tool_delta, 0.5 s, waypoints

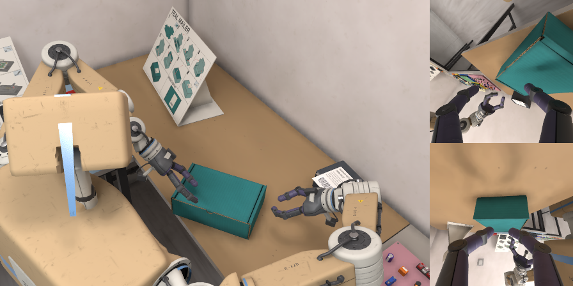R 203 898 717, -68 61 40, -51 0 -86, 26, tips 0 -21 146, 0 21 147. L -34 873 739, 70 66 -27, -3 41 91, 82, tips 0 50 146, 0 -49 147. Base. Camera 1019, 2 68 73, 100 -3 0

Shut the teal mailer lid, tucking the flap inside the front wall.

R502500499500500500501t500499500i500500500 L508489524457508405501t500499500i500500500 B500500500
